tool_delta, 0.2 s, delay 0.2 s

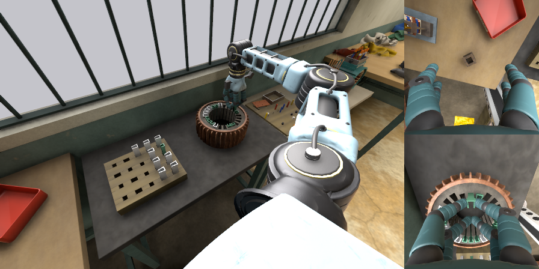R 135 442 606, 2 100 -2, 56 -3 -83, 9, tips 19 -13 130, 19 12 130, -19 5 131, -19 -6 130. L -539 300 -2, 0 100 0, 66 0 75, 112, tips 19 66 131, 19 -66 131, -19 -66 131, -19 66 131. Base. Head -49 46. Camera 587, 0 72 69, 100 0 0

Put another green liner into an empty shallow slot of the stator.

R501500519500500500491t500508497i500485493m500487493r500513493 L500500500 B500500500 E501500
